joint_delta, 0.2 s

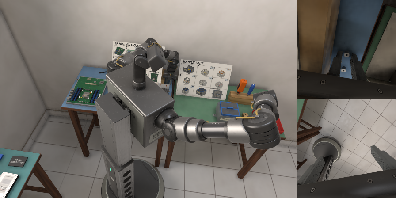R joints -15 130 14 114 -68 33 131, 401 -490 1212, 0 0 -100, 0 -100 0, 110. L joints 87 24 -125 61 -59 14 -3, 611 328 870, -4 4 -100, 70 -71 -6, 21. Torso joints 822. Base. Camera -422 -629 2129, 45 52 -73, 79 -61 4

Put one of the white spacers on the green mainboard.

L498499500498501500499500 B500500500
